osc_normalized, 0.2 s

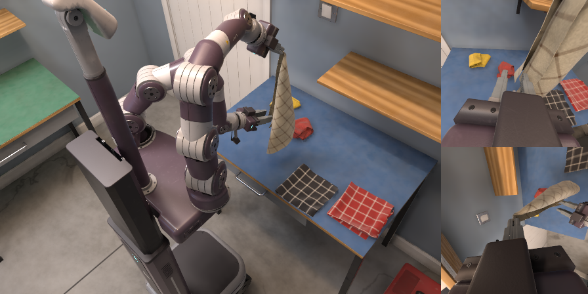R 498 -100 1348, 68 -11 -72, -73 -4 -69, 1. L 496 -51 1014, 90 -23 -37, -25 -97 0, 30. Base. Camera -303 -723 2066, 41 50 -76, 70 -71 -9

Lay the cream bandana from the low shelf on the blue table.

[0.002, 0.000, -0.001, 0.000, 0.000, 0.000, 1.00, 0.051, -0.015, -0.023, 0.002, 0.001, 0.003, 0.47, 0.000, 0.000, 0.000]
